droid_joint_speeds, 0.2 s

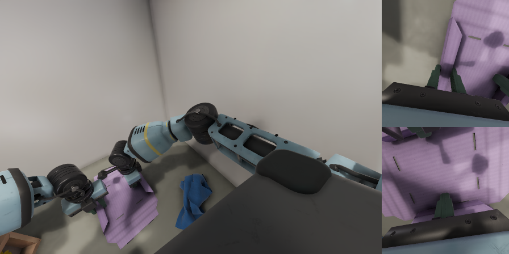R joints 103 3 -113 67 96 -61 -35, 516 22 14, 0 9 -100, 99 16 1, 0. L joints 112 27 -122 93 -90 61 -105, 489 159 28, 0 4 -100, 16 -99 -4, 25. Torso joints 458. Base. Camera 147 -47 584, 64 -41 -65, -55 -84 0

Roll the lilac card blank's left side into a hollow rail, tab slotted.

[0.00, 0.00, 0.00, 0.00, 0.00, 0.00, 0.00, 1.00, -0.03, 0.06, 0.01, 0.02, -0.03, -0.07, -0.01, 0.81, -0.001, 0.000, 0.000, 0.00]
